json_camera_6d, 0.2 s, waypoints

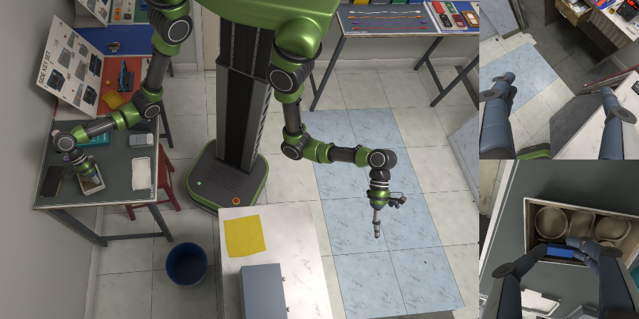R -629 82 1382, -6 45 89, -68 -67 29, 32, tips 0 -26 145, 12 19 145, -12 27 146. L 530 215 1151, 41 76 50, -62 64 -45, 126, tips 0 75 145, 12 -74 147, -12 -74 147. Base. Camera 1332, 6 -46 -89
{"right": {"position": [-0.629, 0.082, 1.382], "rotation": [-0.732, 0.586, -0.348, -0.678, -0.673, 0.295], "gripper": 0.032, "thumb": [0.000, -0.026, 0.145], "index": [0.012, 0.019, 0.145], "middle": [-0.012, 0.027, 0.146]}, "left": {"position": [0.530, 0.215, 1.151], "rotation": [0.665, 0.125, -0.736, -0.622, 0.637, -0.455], "gripper": 0.126, "thumb": [0.000, 0.075, 0.145], "index": [0.012, -0.074, 0.147], "middle": [-0.012, -0.074, 0.147]}, "base": [0.000, 0.000, 0.000]}

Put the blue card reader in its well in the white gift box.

{"right": {"position": [-0.630, 0.082, 1.383], "rotation": [-0.732, 0.585, -0.348, -0.679, -0.669, 0.302], "gripper": 0.017, "thumb": [0.000, -0.019, 0.144], "index": [0.012, 0.018, 0.145], "middle": [-0.012, 0.018, 0.144]}, "left": {"position": [0.530, 0.215, 1.151], "rotation": [0.665, 0.125, -0.736, -0.622, 0.638, -0.454], "gripper": 0.126, "thumb": [0.000, 0.075, 0.145], "index": [0.012, -0.074, 0.147], "middle": [-0.012, -0.074, 0.147]}, "base": [0.000, 0.000, 0.000]}
